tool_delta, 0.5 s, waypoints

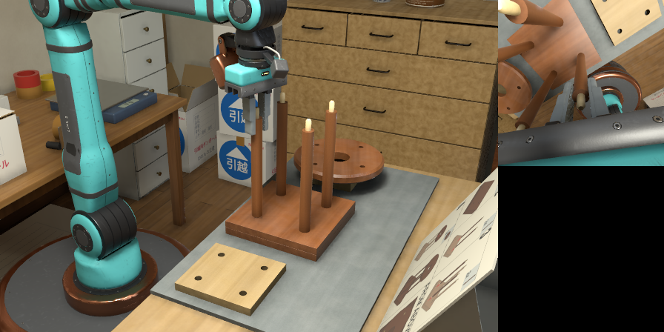R 10 420 1014, 0 100 0, -76 0 -65, 21. Camera 659, 0 45 90, 100 1 0

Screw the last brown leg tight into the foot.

R500500500500500594479
